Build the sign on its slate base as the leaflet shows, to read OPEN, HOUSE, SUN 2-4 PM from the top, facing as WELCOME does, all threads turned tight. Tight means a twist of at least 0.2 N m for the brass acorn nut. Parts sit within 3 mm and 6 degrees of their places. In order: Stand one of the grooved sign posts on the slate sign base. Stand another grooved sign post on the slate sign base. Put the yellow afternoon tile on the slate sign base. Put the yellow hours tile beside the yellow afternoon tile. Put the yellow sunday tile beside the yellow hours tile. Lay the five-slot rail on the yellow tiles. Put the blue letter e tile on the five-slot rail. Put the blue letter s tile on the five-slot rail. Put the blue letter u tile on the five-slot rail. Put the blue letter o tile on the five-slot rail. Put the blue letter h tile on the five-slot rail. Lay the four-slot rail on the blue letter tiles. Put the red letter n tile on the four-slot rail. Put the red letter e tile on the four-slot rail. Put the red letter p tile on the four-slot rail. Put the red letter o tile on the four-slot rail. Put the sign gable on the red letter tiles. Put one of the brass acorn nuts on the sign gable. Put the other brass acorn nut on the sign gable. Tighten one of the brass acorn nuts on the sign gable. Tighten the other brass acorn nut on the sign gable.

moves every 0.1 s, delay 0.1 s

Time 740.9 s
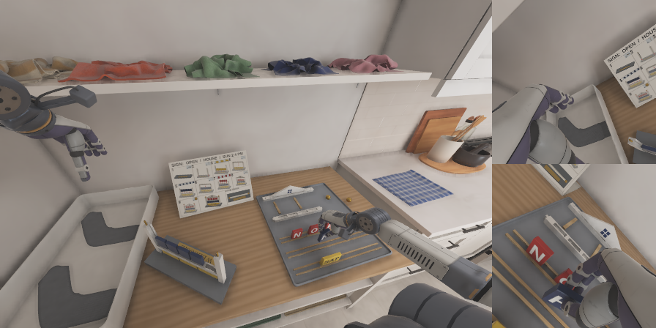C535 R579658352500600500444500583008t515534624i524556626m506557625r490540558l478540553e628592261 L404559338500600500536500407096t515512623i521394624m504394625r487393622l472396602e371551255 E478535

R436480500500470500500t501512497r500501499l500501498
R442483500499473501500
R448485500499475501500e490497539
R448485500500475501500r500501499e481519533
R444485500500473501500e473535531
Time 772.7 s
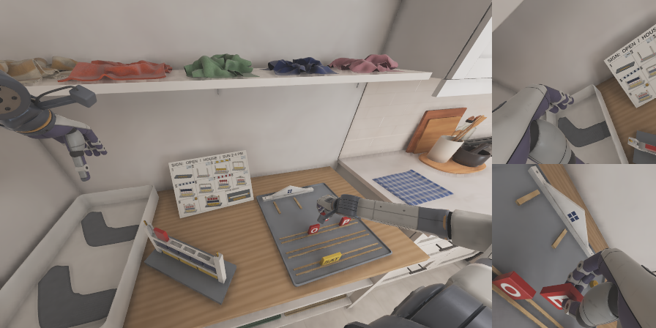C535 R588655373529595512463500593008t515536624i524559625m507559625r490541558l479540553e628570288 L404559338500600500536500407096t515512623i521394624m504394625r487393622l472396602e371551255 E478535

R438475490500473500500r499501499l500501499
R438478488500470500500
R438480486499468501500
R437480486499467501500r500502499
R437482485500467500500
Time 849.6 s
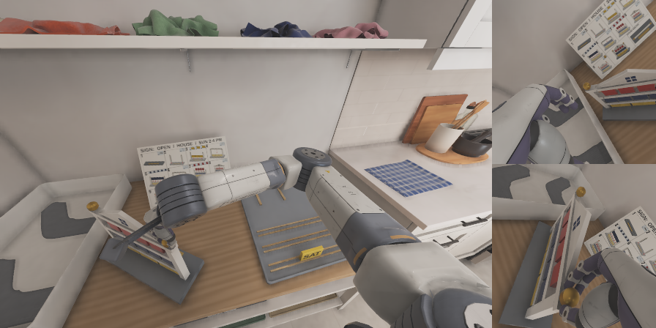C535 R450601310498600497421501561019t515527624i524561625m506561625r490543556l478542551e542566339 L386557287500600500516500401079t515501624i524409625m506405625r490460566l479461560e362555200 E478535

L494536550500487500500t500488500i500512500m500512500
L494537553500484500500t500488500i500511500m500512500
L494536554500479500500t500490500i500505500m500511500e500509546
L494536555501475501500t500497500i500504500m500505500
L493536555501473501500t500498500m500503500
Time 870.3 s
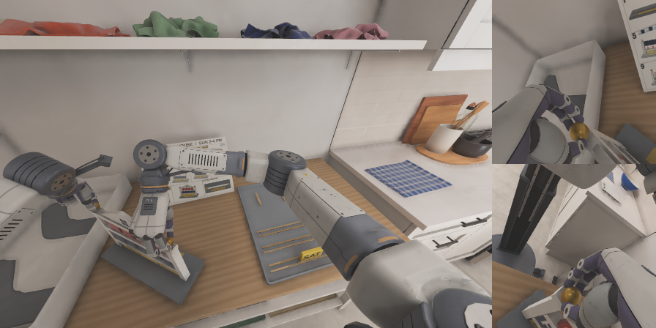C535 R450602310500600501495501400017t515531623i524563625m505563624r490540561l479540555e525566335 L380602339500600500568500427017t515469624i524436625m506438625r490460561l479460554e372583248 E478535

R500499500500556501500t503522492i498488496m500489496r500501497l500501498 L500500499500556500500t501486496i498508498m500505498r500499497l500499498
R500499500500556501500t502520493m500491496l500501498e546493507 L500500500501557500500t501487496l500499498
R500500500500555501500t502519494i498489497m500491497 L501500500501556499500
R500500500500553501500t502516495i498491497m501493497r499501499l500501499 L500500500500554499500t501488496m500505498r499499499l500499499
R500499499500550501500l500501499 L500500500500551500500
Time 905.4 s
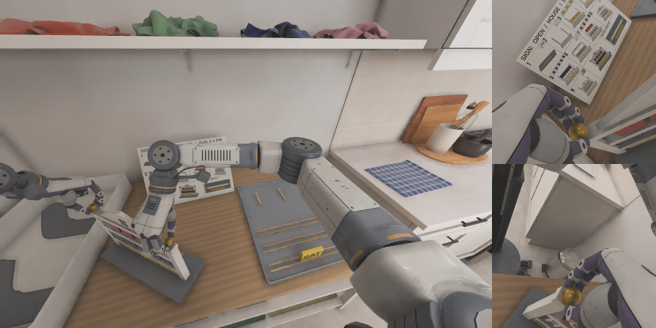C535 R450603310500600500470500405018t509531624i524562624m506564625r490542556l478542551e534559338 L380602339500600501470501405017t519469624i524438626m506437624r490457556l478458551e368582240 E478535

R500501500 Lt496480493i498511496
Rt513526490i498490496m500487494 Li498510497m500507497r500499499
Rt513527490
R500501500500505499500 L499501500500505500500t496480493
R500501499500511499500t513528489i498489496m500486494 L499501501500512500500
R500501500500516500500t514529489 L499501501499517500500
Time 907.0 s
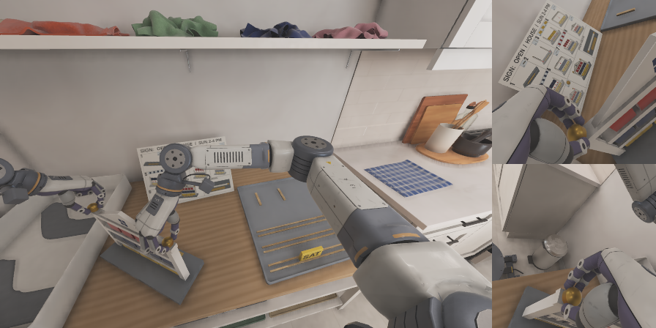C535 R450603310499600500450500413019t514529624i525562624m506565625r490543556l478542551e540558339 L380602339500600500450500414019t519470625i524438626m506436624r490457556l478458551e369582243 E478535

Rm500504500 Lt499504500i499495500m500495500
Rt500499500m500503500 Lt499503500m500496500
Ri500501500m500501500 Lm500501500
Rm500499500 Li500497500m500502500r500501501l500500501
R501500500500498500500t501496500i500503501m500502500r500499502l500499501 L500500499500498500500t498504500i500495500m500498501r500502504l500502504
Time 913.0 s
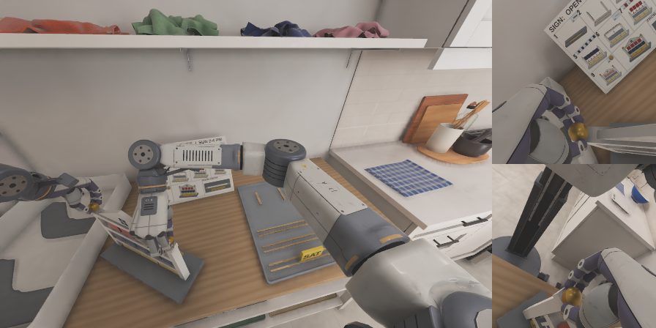C535 R450602310500600500513500401017t514530624i524562624m506563625r490540561l479540556e524559335 L380602339500600500512500401018t514469624i524437625m506437625r490460563l479461557e367580238 E478535

Rt504529489i497487496m500485494r500501497l500500498 Lt504471488i497515495r500500497l500500498
R500499499500505500500t504525491i497489497m500487495l500500498 L500499501500505500500t504474490i498513495m499511495r500500497l500500498
R500499499500512500500t504523492i497490497m500488495r500501498l500501498 L500499501500512500500t503482494i498509497m499507497l500500498
R501499499500518500500t504521493i498492497m500490496r500501498 L500500501500518500500t502484495i499507498m500506498r500499497l500499498
R500499499500521500500t504518494i498493497m499491496l500501499 L500500501500520500500i498508498m500506498l500499498
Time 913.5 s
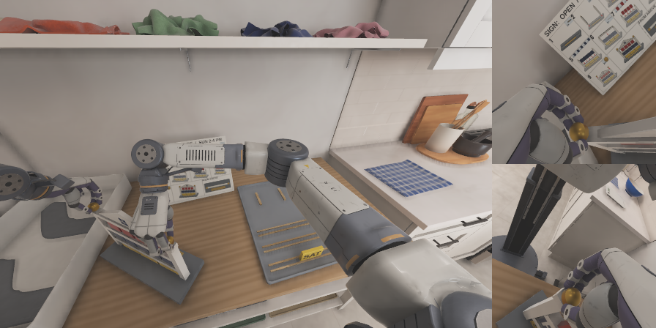C535 R451602310500600500500500400018t513529624i524561625m507563625r490541557l479540552e527559336 L380602339500600500499500400018t516470624i524436625m506438624r490460559l479460553e367580238 E478535

R500500499500522500500t505517495i499494498m499492497r499501499l500501499e520496506 L500500500500521500500t500482494i499509497l500499498
R500500499500521500500t506516496i499495499r499501499 L501500500500521500500t499483495m500505498r500499499
R500500499500521500500t507519494i499493498m500491496l500501499 L501500500500521500500t499480494i499511497m500505498l500499499
R500500500500521500500t508522493i498492497m500489495r500501499 L502500500500521500500t498478492i498513496m500506497r500499499
R500500500500521501500t505522493i498492497m499488495 L502500500500522500500t497477491i498514495r499499499
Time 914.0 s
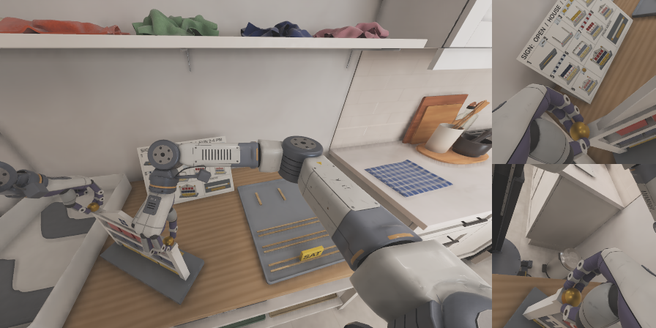C535 R451602310501600500468500405018t514529624i524560625m506563625r490542556l478542551e534558338 L379602339500600500469500405017t519469624i524435626m506440624r490459557l478459551e368580240 E478535

R500500500500521501500t505523493m499487495 L502500500500522500500t496478492r499499499
R499500500500521501500t506524492m499486495 L502500500500522500500t495480493
R499500500500521500500t508524492e517493502 L502500500500521500500t493479493r500499500
R499500500500516500500t510523492i499494498 L502500500499517499500t492478492i498515495
R499500501500509500500t510520494i499495499m499487495 Lt494479492
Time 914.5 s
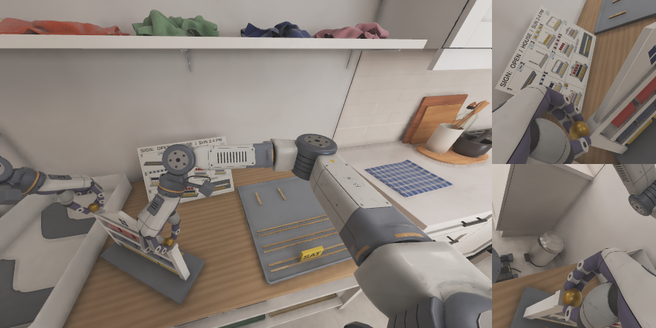C535 R451603309500600500439500421017t511530624i524559624m506564626r490543556l478542551e543558339 L379603339500600501439500421015t522468624i524435625m505441624r490457556l478458551e370581245 E478535

R499501500500501500500t505510498i499498500m500494498 L503500499500501500500t495490497i499507498m501502499
R500500500500495500500t500499500i499500500m500501500 L503499499500495500500t499500500i499500500m500499500
R500501500500494500500t500498500i499502499m500503500 L503499499500494500500t499503500i500498500m500497500
Rt500496500i499504499m500505500 Lt499504500i500496500m500495500
Rt501497500 Li500497500
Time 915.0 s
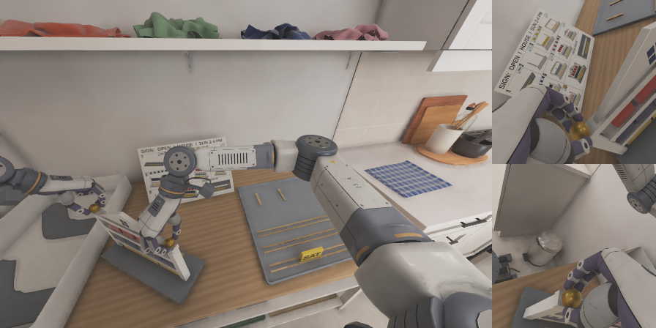C535 R451604309500600499440500420022t510527624i524561624m506566626r490543556l478542551e544558339 L380603340500600501440501420020t522471624i524433625m505439624r490457556l478458551e370580245 E478535

R500500500501499501500i500502500 Li500499500
R500500500 Li500501500
hold
Rt502500500i500502501r500499502l500499501 Lt498501500m500498501r500501501l500501501
R500500500500499499500t503497500i500506501m500503499r500498506l501498505 L500500500500499500500t497504500i500497500m500495501r500501502l500500502
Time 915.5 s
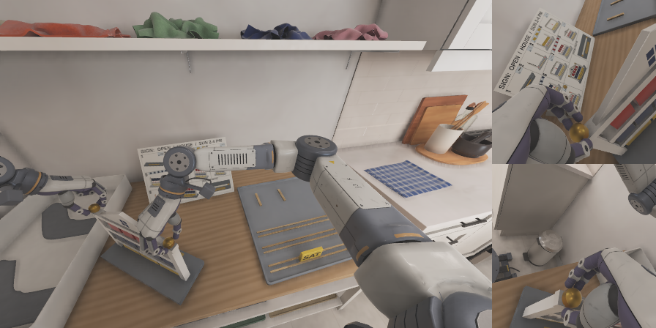C535 R451604310500600500440500420027t511525624i524565624m506569626r490543556l478542551e543558339 L380603339500600500440500420024t521473624i524432625m505436624r490457556l478459551e370580245 E478535

R500499500500495499500i500506501r500498505l500498504 L500500500500495500500t496504500m501494501r500503504l500501503
R500499500500488500500t502498500r500497505l501499506 L500500500500487500500t496503500m501495501r500502506l501503504
R500499501500475500500i500502500r500498503e480504498 L499500499499474500500t497502500r500500504l501502505
R500499501500464500500r500499503l501500504 L499499499500464500500t498501500r500500503l500500503
R499499500500457500500e461502492 L500499499500458500500r500500502l500499503e493498483
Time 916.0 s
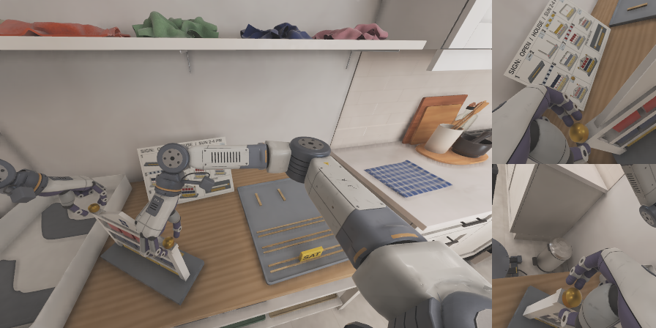C535 R451602310500600500466500406034t514522624i524571625m506572625r490539563l479539558e536558338 L379602339500600500467500406033t516477624i524429625m506429625r490459563l478461557e368580241 E478535

R499499500500458500500t501507500i500495500m500494500r500501503 L500499500500459500500t499496500i500505500m500505500r500500503l501500503
R500500500500468499500t501504500i500499500m500499500r500501502 L501500500500468500500t499491500r500500503
R501500501500481499500t502516496i499493498m500493498r500501499l500500498 L501500500501480500500t499496500i500505500m500505500
R501501501500491500500t500499500i500496500m500496500r500501500l500499500 L501500500t500497500i500505500m500505500
R500500500i500497501 L500500500500497500500t500497499i499502499m500502499l500500499
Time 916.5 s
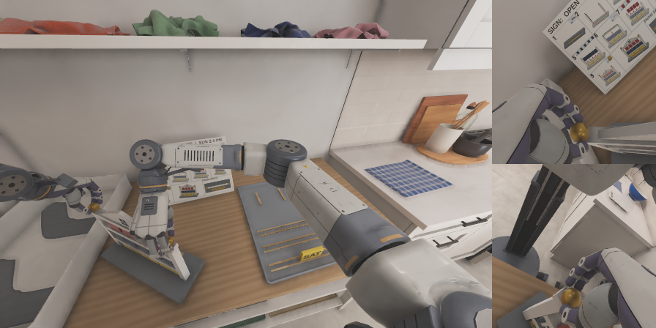C535 R451602310500600500513500401022t515529623i523565624m506566624r490540565l479539558e524559335 L380602339500600500512501401023t514473624i524435626m506435625r490460566l479461560e367580238 E478535

Ri500499501m500503501 Lt502484496i499507498m500506497r500500498l500500498
Rt500501500m500499500 L500500500t503473491i498512496m500511495r500500497l500500497
Rt501514497i499494498m500494498r500500498l500501499 Lt504471488i498515495m500513494
Rt502525493i499489497m499487496r500500497l501500497 Lt504475491m499513495r500500497l501499497
Rt503531488i498486495m499486494l501501497 Lt504473489i498515495m499514494r500500497
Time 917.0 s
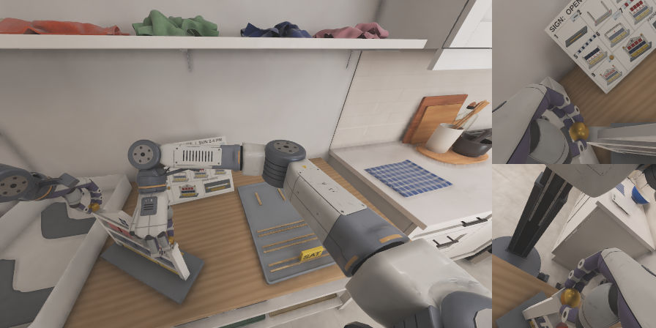C535 R451602310500600500513500401019t515529624i523563625m506563624r490541564l479539558e524559335 L380602339500600500512500401017t514469624i524436625m506437624r490460563l479461557e367580238 E478535

Ri498486495r500500497 Lt505470488i497517495m499515494l501499498
Rt504532487i497484494m500485494r500500497l501501498 Lt505469487r500500497l500500498
R500500499500505500500t505533486i497483494m500484493l500500498 L500500500500504500500t505472489i497514495m500512495l500500498
R500501499500513500500r500500497l500500498e512497504 L500500500500512499500t505475490i498512495m500511495r500499497l500500498
R501501500500519500500t505532487i498485495m499485494l500500498 L500501500500518499500t504478492i499510496m500509496l500499498
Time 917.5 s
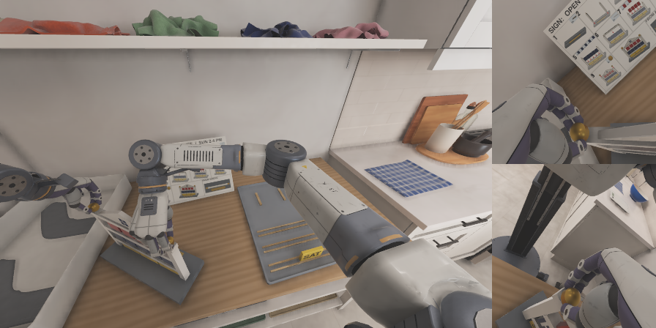C535 R451602310500600500506500400018t513530624i523562625m507563624r490540560l479540555e525559336 L380602339500600500506500400017t515470624i523437625m506438625r490460559l479460553e367580238 E478535

R501501500500521500500t505529489i498486495m499487495r500501497l500501498 L501501501500521500500t502484495i499508498m500506498r500499498l500499498
R500502500500521500500t507526491i498489496m499488495l500501498 L502501501500521500500t500488497i499508498m500504499
R500502500500521500500t508522493i498491497m499490496l500501498 L502501501500521500500t498487496m500504498r500499499l500499499
R500502500500521500500t509519494i498492497m499491496r499501498 L502501500500521500500t498484495i499510497m500505498
R499502500500521500500t510518495i499493498l500501499 L502501500500521500500t498482494i499511497r499499499
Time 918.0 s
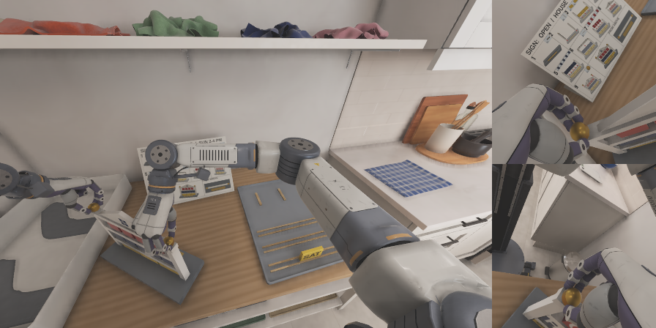C535 R451602310500600500475500403018t511530624i524561625m506564625r490541557l478541552e533559338 L379602339500600500476500403018t518470624i523435625m506439624r490458557l478458551e367580239 E478535

R499501500500522500500t506516495i499495498r500501499e519496504 L502500500499521500500t498478492i499513496m500507497r499499499
R499501500500522500500t505520493i499494498m500489496r500501500 L501500500499522500500t497477491i498514495
R499501501500521501500t505523492i498493497m500487495 L501500500500522500500
R499501501500521501500t506525491i498492497m500486494 L502500500500522500500t495478492r500499500
R498501501500517501500t508525491m499485494e512492501 L503500500500517500500
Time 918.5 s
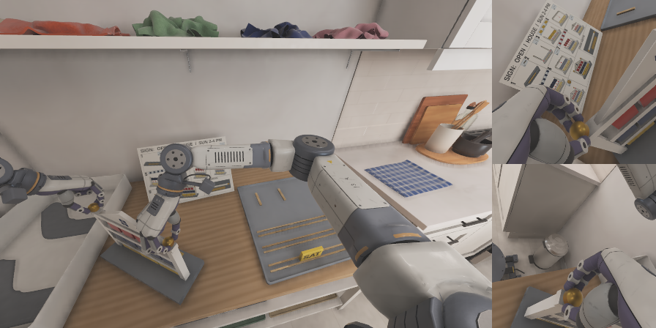C535 R451603309500600500444500417017t512530624i523559624m507565625r490543556l478542551e541558339 L379602339500600501444500417016t521468623i524435625m505440624r490458556l478458551e369580243 E478535

Rt508524491i499493498 Lt494479492
R498501501500501500500t505512497i499497499m499493498 L503500499499501499500t495490497i499507498m500502499
R498501501500495500500t501500500i500501500m501500500 L503500499499496499500t499500500i500499500m500499500r500501500
R499501501500494500500t501498500i500503500m500502500 L503500499499495500500t499502500i500497500m500497500
R499501501t500497500i500504500m500504500 L503500499500497500500t499503500i500496500m501495500
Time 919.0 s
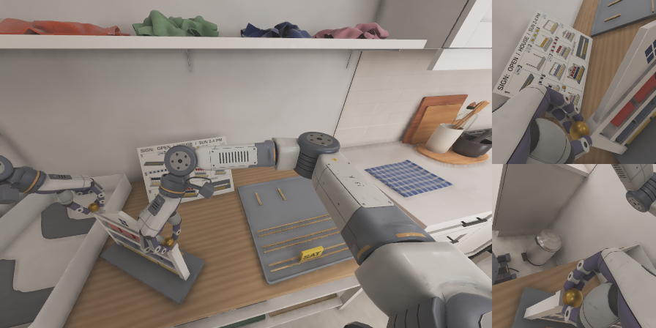C535 R451603309500600499439500421020t512528624i524560624m507566625r490543556l478542551e544556339 L379602340500600500439500421017t523470624i524434625m505441624r490457556l478458551e370579246 E478535

hold
Rm500501500 Li500499500
Li500501500
hold
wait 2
Rt500499500 Lt500501500i500499500m499500500
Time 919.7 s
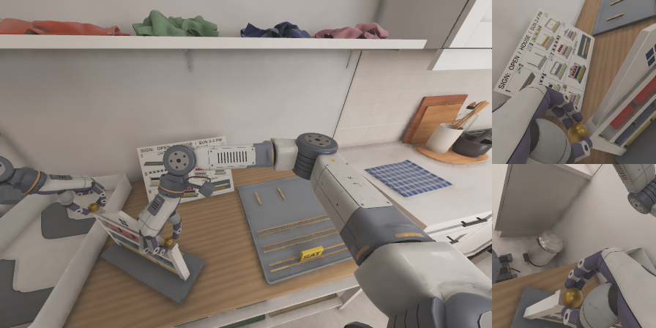C535 R451603310500600499440500420025t512526624i524563624m507568625r490543556l478542551e543556339 L380602339500600500440500420023t522472624i524432625m506436624r490458556l478458551e369580245 E478535

R499500501t502494500i500508501m500505500r500499502l501498502 Lt497506500i500495500m500491501r500500503l501502502
Ri500509501r500498506l501497503 Lt495507501m500490501r500501504l500501503
R499500501t502496500r500498506l500499504 Lt495506501m501493501r500501507l501502506
Ri500504500m499501500r500499502l500499503 L500499500t496503500l500501504
R500499500t501500500r500500502 Lt498501500r500501505
R500498500r500500502l500500502 Lr500500502l500500502
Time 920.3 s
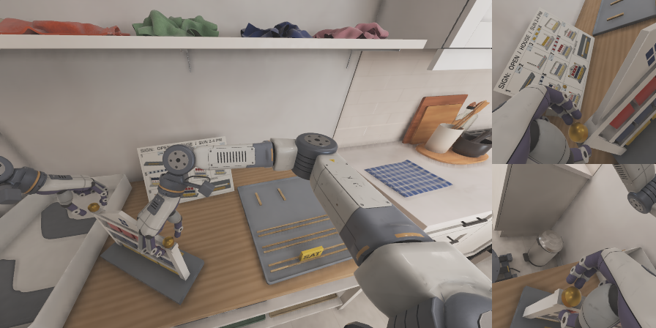C535 R450603310500600499440500420037t514521624i524573625m506573625r490540562l478539555e543556339 L380602339500600500440500420037t516479624i524427625m506427625r490459563l478460557e369580245 E478535

L500499500r500500502
Rr500500502l501500502 Lt499500500r500500501
Rr500500502l501500502 Ll500500501
Rr500500502
Rl500500502
R500495500 L500496500l501500501
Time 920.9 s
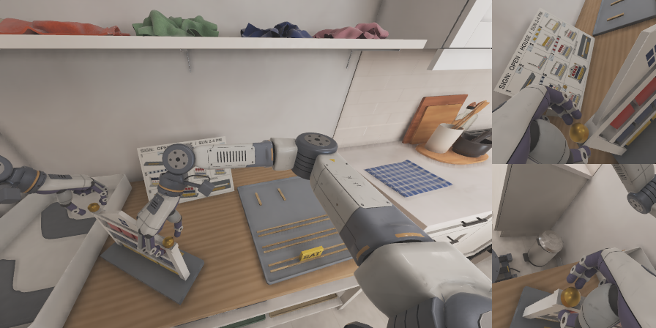C535 R450602310500600499440500420038t514521624i524573625m506573625r490540566l479539559e543556339 L380602339500600500440500420038t515479624i524427625m506427625r490460566l478461559e369579245 E478535

R500487500 L500488500
R502475499 L500477500
R505466496 L499469499
R515462488t501489501i500511501m500511500e511477499 L494462498t500511500i500489500m500489500
R529466478 L486458496e498476507
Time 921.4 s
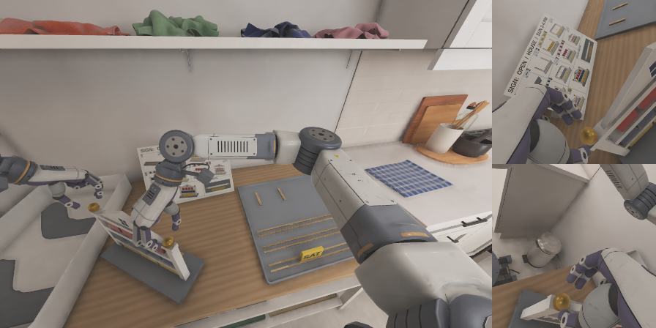C535 R451592309500600500440500420038t514520624i524573625m506573625r490540566l479539560e543553339 L380593339500600500440500420038t515480624i524427625m506427625r490460566l479461560e369576247 E478535

R541472470i500509500 L482460495
R545477466500500500500 L484470494
R540482469 L490483496
R530487477
R517493487
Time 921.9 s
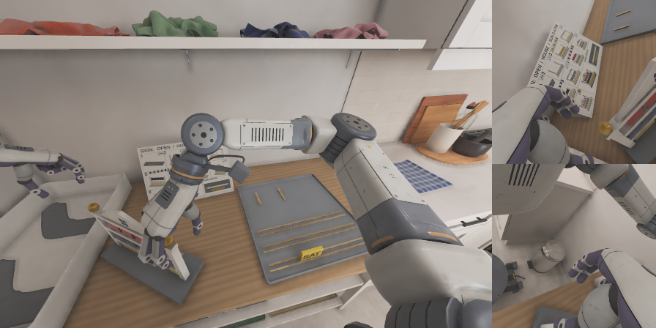C535 R469580295500600500440500420060t515510625i524584625m506584625r490540566l479539560e557544338 L373578337500600501440501420059t515490624i524416625m506416625r490460566l479461560e368568249 E478535

R507497494
hold
hold
hold
hold
